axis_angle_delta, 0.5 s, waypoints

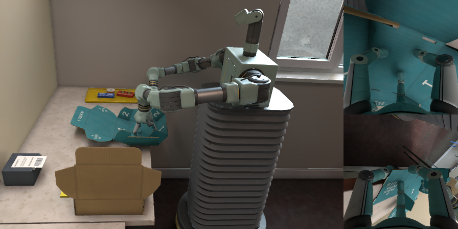R 440 -292 789, 1 65 -76, 2 76 65, 38, tips 0 -27 147, 24 13 146, -23 14 146. L 503 3 796, 1 -1 -100, 66 75 0, 63, tips 0 39 145, 34 -18 144, -36 -20 145. Base. Camera 547 1366 1627, -12 -88 -46, -99 9 8

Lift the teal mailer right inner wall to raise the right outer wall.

right position: 0.0 0.3 0.4; gripper: 3.8; thumb: 0.0 0.1 -0.1; index: 0.0 -0.1 0.0; middle: 0.0 0.0 0.0
left position: -0.2 0.3 -1.3; rotation: 0.50 0.80 0.33 0.7; gripper: 7.4; thumb: 0.0 0.6 0.2; index: 0.5 -0.4 0.2; middle: -0.3 -0.2 0.1
base: 0.0 0.0 0.0
